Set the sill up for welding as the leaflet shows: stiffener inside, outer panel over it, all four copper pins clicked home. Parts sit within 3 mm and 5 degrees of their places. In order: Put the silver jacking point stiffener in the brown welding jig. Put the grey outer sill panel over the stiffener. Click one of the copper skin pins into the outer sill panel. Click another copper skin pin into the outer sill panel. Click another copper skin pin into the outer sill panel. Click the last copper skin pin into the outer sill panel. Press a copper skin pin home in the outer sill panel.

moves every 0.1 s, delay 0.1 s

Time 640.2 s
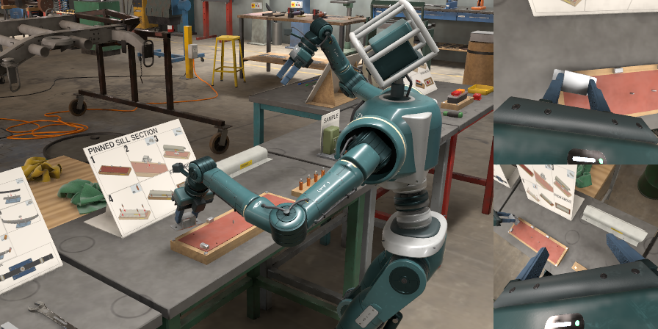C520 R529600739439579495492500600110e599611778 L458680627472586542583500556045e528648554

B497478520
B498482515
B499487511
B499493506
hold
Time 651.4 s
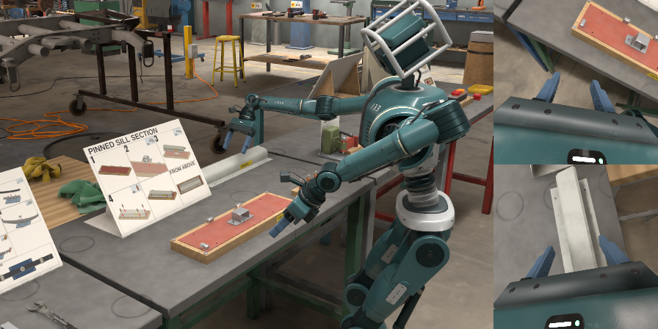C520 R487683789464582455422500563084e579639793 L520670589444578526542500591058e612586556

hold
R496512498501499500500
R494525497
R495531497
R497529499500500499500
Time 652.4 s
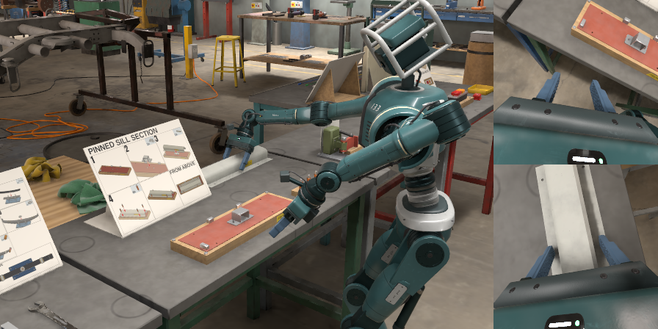C520 R485700788465583455421500562084e572642785 L520670589444579526542500591058e612586556

R500500500
hold
hold
R500500500500500500460
R500500500500500500460
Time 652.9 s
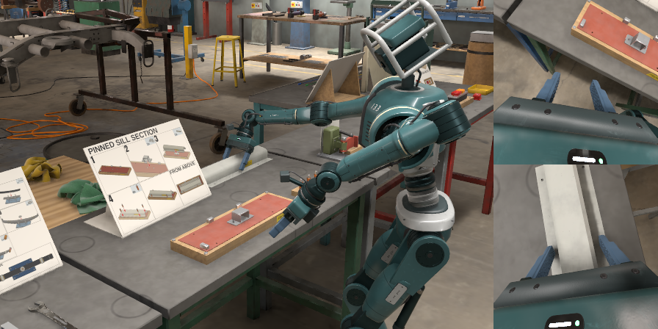C520 R485700788465583456421500562080e572642785 L520670589444579526542500591058e612586556

R500500500500500500460
R500500500500500500460
R500500500500500500460
R500500500500500500490
R500497500500500500490
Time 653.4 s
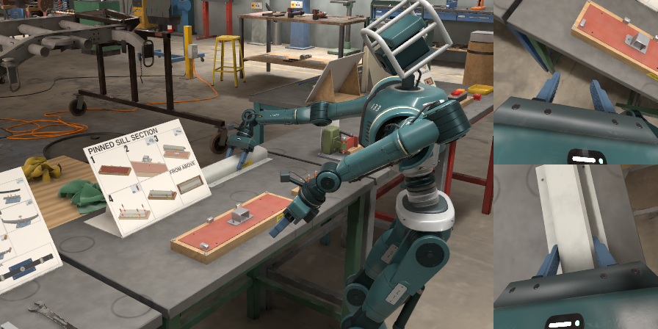C520 R485700788466583455421500562058e572642785 L520670589444578526542500591058e612586556

R500486500500500500490
R500471500
R499455499
R502447499
R506446494
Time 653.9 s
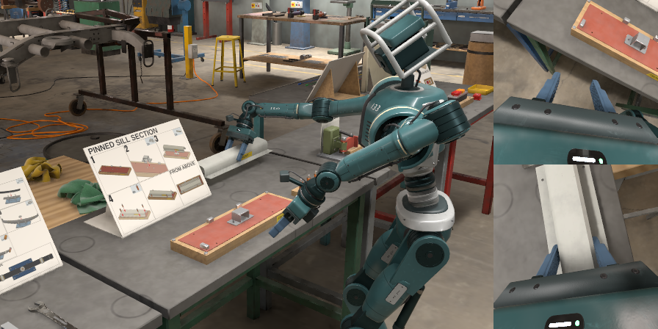C520 R485686788466583456421501562058e576638790 L520670589444579526542500591058e612586556

R509446488
R514449480
R517449476
R519450472
R519451470
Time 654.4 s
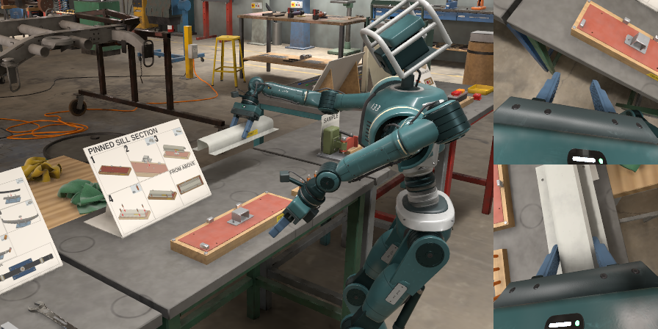C520 R492660778465583456422500562058e584633799 L520670589444579526542500591058e612586556

R518458464
R516466457
R512481449
R508493445
R506504442
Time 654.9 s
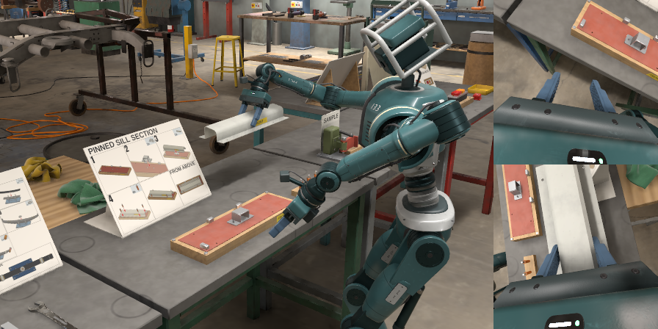C520 R499647754465583456422500563058e584631800 L520670589444579526542500591058e612586556

R505507443
R505508443499500501500
R505508444
R505509444
R505509444
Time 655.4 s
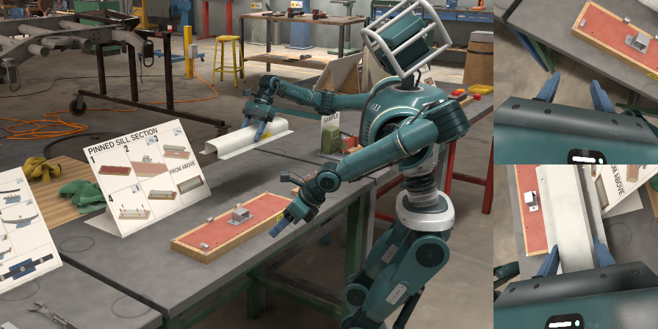C520 R501653725464582456423500563058e576635792 L520670589444579526542500591058e612586556

R505508443
R505508444499500500500
R505508445e480509468
R505509445e481509466
R506511444e482507464
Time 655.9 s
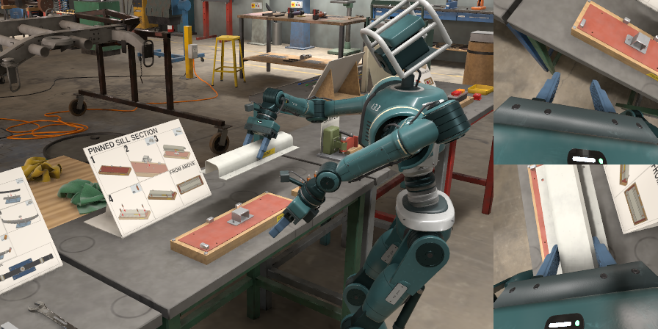C520 R504659695464582456423500564058e566639776 L520670589444579526542500591058e612586556

R506513444e484505464
R506514446
R506515447
R507516446499500500500
R507516446
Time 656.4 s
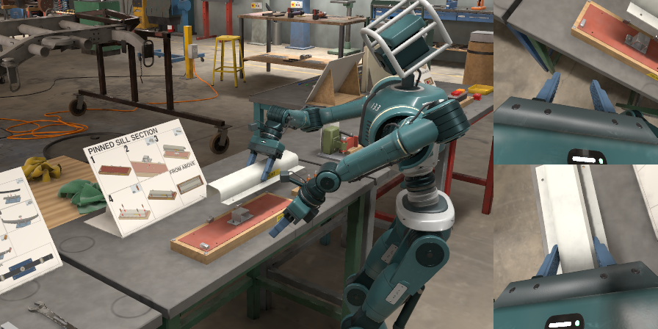C520 R506668666464582456423500564058e559642756 L520670589444579526542500591058e612585556

R506517447
R506517449
R504517459
R501515474
R499509489
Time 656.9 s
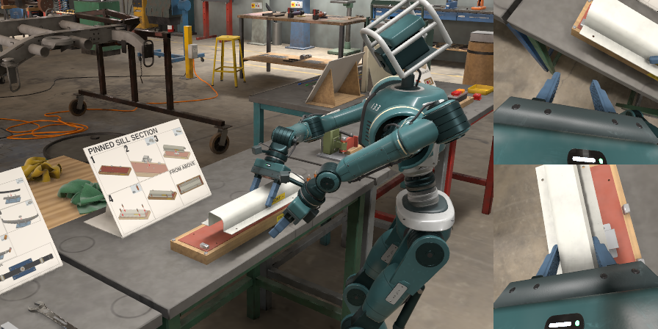C520 R509677643464582456423500564058e557644736 L520670589444579526542500591058e612585556

hold
hold
hold
R490499510
R479501520500500501500
R470502529
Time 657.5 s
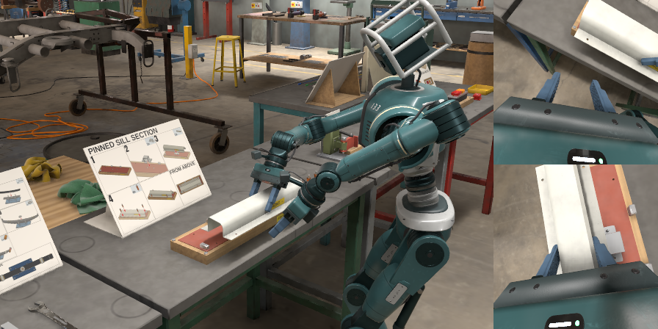C520 R506679644464582455422500563058e558644737 L520670589444578526542500591058e612586556

R470503529501500501500
R477510522501501502500
R488518511
R496523505
R500521502
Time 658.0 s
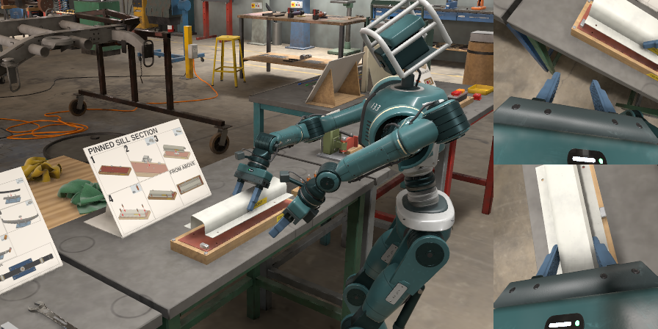C520 R494686655462582456423498564058e558647740 L520670589444579526542500591058e612586556

R501512501500500500500
hold
hold
hold
R501497500
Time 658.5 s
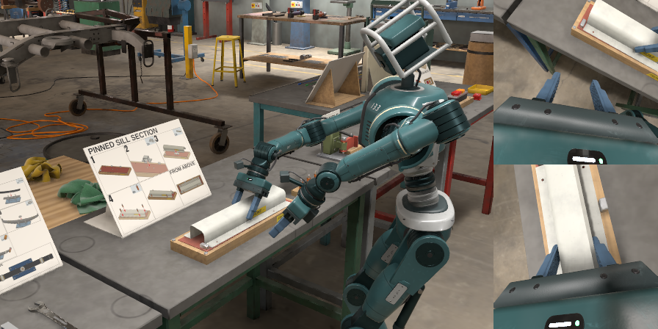C520 R494691655462582457423498563058e559648740 L520670589444579526542500591058e612586556

hold
R501497500
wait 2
R499497500500499500500
R498498499
R499499500
R500501500
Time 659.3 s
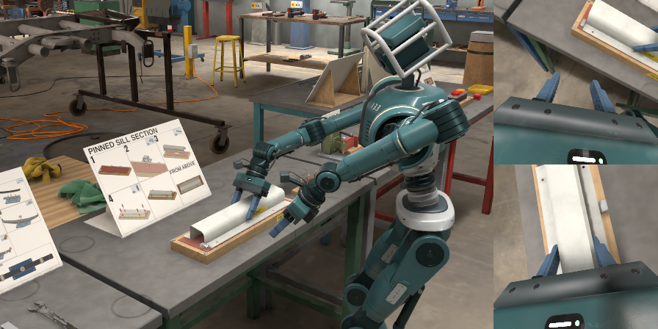C520 R494691654463582456422498563058e559648739 L520670589444579526542500591058e612586556

hold
hold
hold
R500500500500500500516
hold
hold
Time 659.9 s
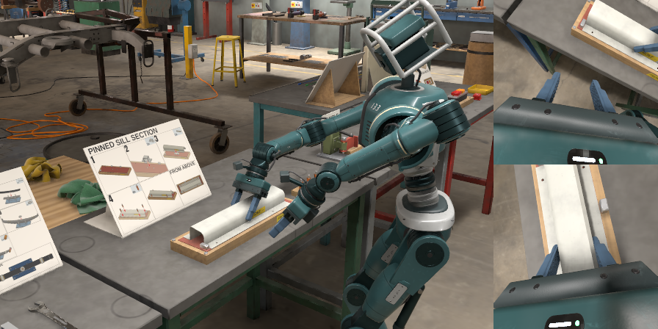C520 R494691654464582456422499563062e559648739 L520670589444579526542500591058e612585556

hold
hold
hold
R501494500 L501500508499503499478
R501480500 L503501521499506498500
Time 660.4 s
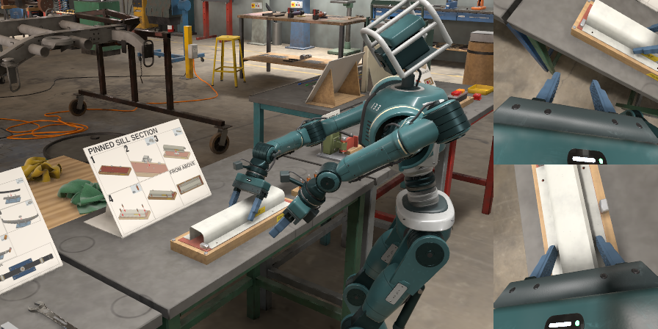C520 R494691654463582456422499563074e559648739 L520670589444579526542500591058e612585556

R500467504 L505501537499511498500
R501461512500501500500 L508502550498514497500
R502460523500503500500 L509502557498516497500
R503464535500504500500 L509502559498517497500
R503469543499505500500 L510502558498517497500
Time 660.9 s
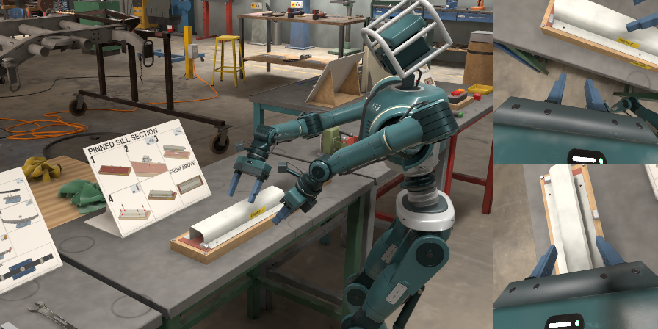C520 R494674661462582457424498565074e557640749 L524670612455582535562500579036e601589555

R504471546499506500500 L510503558498516497500
R504474543500506500500e508497534 L509503552498514497500
R503479535500505500500e507497526 L507502541498510498500
R502485528500503500500 L506501531499507499500e478591506
R502485525500503500500 L505501528499507499500e477573515
